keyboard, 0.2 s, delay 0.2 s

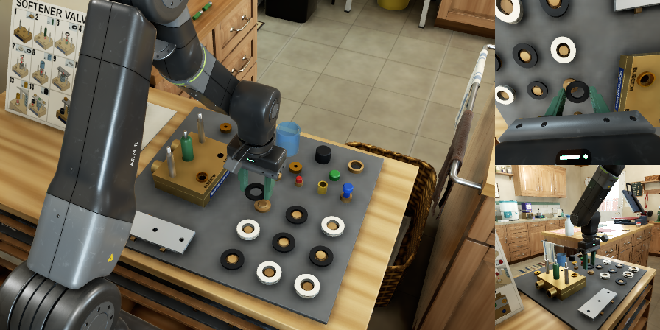R 13 786 716, 0 100 0, -90 0 44, 46. Base. Camera 1677, 0 71 71, 100 1 0

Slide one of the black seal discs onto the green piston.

> a30 r27 w20 x6
